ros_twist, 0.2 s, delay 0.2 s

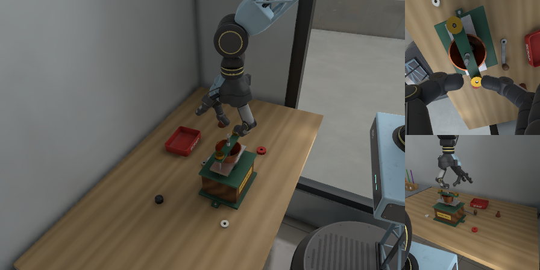R 570 101 225, 0 0 -100, 87 -50 0, 26, tips 0 -26 158, 30 121 161, 0 23 160, -30 124 157. Camera 366 763 767, 32 -70 -63, -93 -37 -6

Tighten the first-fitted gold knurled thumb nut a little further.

twist: {linear: {x: 0.007, y: 0.043, z: -0.001}, angular: {x: -0.01, y: 0.00, z: 0.67}}
gripper: {position: 0.025}
thumb: {thumb_x: 0.000, thumb_y: 0.000, thumb_z: 0.000}
index: {index_x: 0.000, index_y: 0.000, index_z: 0.000}
middle: {middle_x: 0.000, middle_y: 0.000, middle_z: 0.000}
ring: {ring_x: 0.000, ring_y: 0.000, ring_z: 0.000}
